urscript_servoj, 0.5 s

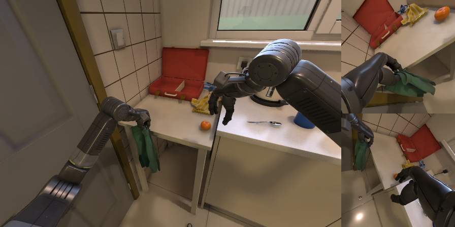R joints 93 20 -59 92 67 -89 30, 541 -6 1051, 0 0 -100, 82 57 0, 46, tips 15 17 124, 24 77 125, 6 78 125, -10 40 66, -21 39 60. L joints 44 37 -13 101 38 -85 13, 581 312 892, 10 -1 -99, -99 9 -10, 0, tips 16 -40 123, 24 -56 125, 5 -55 124, -10 -43 56, -22 -42 51. Torso joints 225. Base. Head 17 29. Camera 135 29 1329, 78 26 -57, 30 -95 -3
servoj([1.6264, 0.3482, -1.0232, 1.5995, 1.1761, -1.5505, 0.5209]) # right
rq_move(133) # right
set_thumb([0.015, 0.017, 0.124]) # right
set_index([0.024, 0.077, 0.125]) # right
set_middle([0.006, 0.078, 0.125]) # right
set_ring([-0.010, 0.040, 0.066]) # right
set_little([-0.021, 0.039, 0.060]) # right
servoj([0.7745, 0.6407, -0.2347, 1.7607, 0.6551, -1.4909, 0.2290]) # left
rq_move(255) # left
set_thumb([0.016, -0.040, 0.123]) # left
set_index([0.024, -0.056, 0.125]) # left
set_middle([0.005, -0.055, 0.124]) # left
set_ring([-0.010, -0.043, 0.056]) # left
set_little([-0.022, -0.042, 0.051]) # left
set_torso([0.225])
set_base([0.000, 0.000, 0.0000])
set_head([0.3042, 0.5063])

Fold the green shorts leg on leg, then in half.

rq_move(134) # right
set_middle([0.006, 0.077, 0.125]) # right
servoj([0.7756, 0.6416, -0.2338, 1.7602, 0.6561, -1.4917, 0.2282]) # left
set_thumb([0.017, -0.056, 0.117]) # left
set_index([0.022, -0.048, 0.121]) # left
set_middle([0.005, -0.048, 0.121]) # left
set_little([-0.021, -0.042, 0.051]) # left
set_base([0.000, 0.000, 0.0003])
